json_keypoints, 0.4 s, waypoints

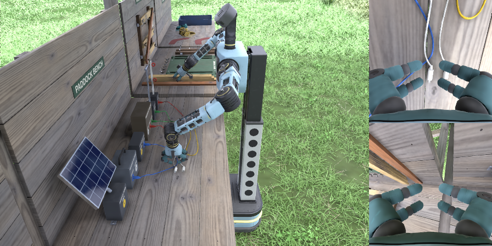R 422 -444 146, 61 -35 -71, 32 93 -18, 25, tips 19 -20 109, 19 21 109, -19 21 109, -19 -21 110. L 355 482 40, -2 -25 -97, -100 -3 3, 26, tips 19 21 110, 19 -21 109, -19 -21 110, -19 21 109. Base. Camera 210 1732 977, 6 -87 -49, -100 -5 -4
{"right": {"points": [348.3, -401.6, 230.6, 414.3, -465.0, 149.8, 428.9, -423.1, 141.5], "thumb": [18.6, -20.3, 109.2], "index": [18.6, 21.0, 109.3], "middle": [-18.6, 20.7, 109.2], "ring": [-18.6, -21.2, 109.6]}, "left": {"points": [357.8, 512.7, 156.1, 332.1, 481.7, 40.8, 377.6, 483.0, 39.3], "thumb": [18.6, 21.1, 109.5], "index": [18.6, -20.7, 109.2], "middle": [-18.6, -20.8, 109.6], "ring": [-18.6, 20.9, 108.8]}, "base": [0.0, 0.0, 0.000]}

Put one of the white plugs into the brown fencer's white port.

{"right": {"points": [348.3, -401.8, 230.4, 414.3, -465.2, 149.6, 428.9, -423.3, 141.3], "thumb": [18.7, -20.2, 109.1], "index": [18.6, 21.5, 109.3], "middle": [-18.6, 20.5, 109.2], "ring": [-18.6, -21.9, 109.8]}, "left": {"points": [358.4, 514.4, 110.9, 332.5, 480.8, -3.7, 378.2, 482.5, -5.4], "thumb": [18.5, 20.6, 109.1], "index": [18.6, -21.6, 109.5], "middle": [-18.6, -21.2, 109.4], "ring": [-18.6, 20.5, 109.2]}, "base": [0.2, 0.0, 0.000]}
